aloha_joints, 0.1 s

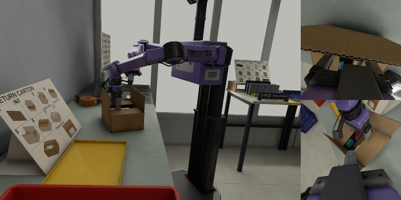R joints 109 63 62 128 -79 -38 27, 455 -84 223, 29 63 -72, 75 -62 -24, 0. L joints 93 6 67 64 -52 -84 80, 565 1 113, 0 0 -100, 0 -100 0, 94. Torso joints 823. Base. Camera 825 1063 438, -39 -88 -25, -92 39 5
[1.631, 0.099, 1.163, 1.123, -0.911, -1.468, 1.401, 1.00, 1.897, 1.095, 1.084, 2.239, -1.377, -0.655, 0.476, 0.00, 0.823, 0.000, 0.000, 0.000]

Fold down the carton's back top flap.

[1.625, 0.100, 1.162, 1.119, -0.910, -1.466, 1.397, 1.00, 1.867, 0.986, 1.076, 2.366, -1.761, -0.637, 0.912, 0.00, 0.823, 0.000, 0.000, 0.000]
